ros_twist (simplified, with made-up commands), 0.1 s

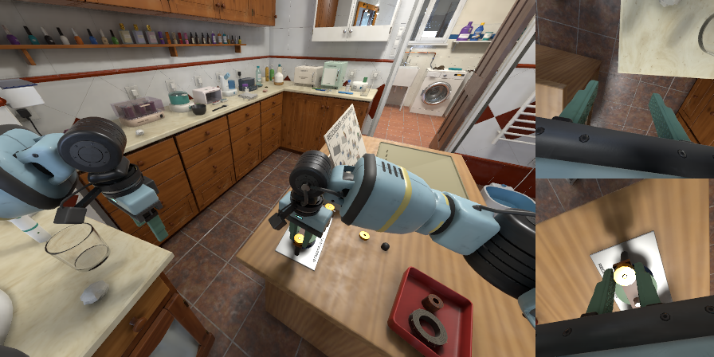R 500 -27 80, 0 0 -100, 48 88 0, 27. L 427 317 151, 1 0 -100, 36 93 0, 69. Base. Head 9 37. Camera 213 13 487, 79 12 -60, 15 -99 0

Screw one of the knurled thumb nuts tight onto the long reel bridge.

right_twist: {linear: {x: 0.000, y: 0.000, z: 0.000}, angular: {x: 0.00, y: 0.00, z: 0.00}}
right_gripper: {position: 0.039}
left_twist: {linear: {x: 0.000, y: 0.000, z: 0.000}, angular: {x: 0.00, y: 0.00, z: 0.00}}
left_gripper: {position: 0.069}
cmd_vel: {linear: {x: 0.000, y: 0.000}, angular: {z: 0.00}}
head: {pan: 0.00, tilt: 0.00}
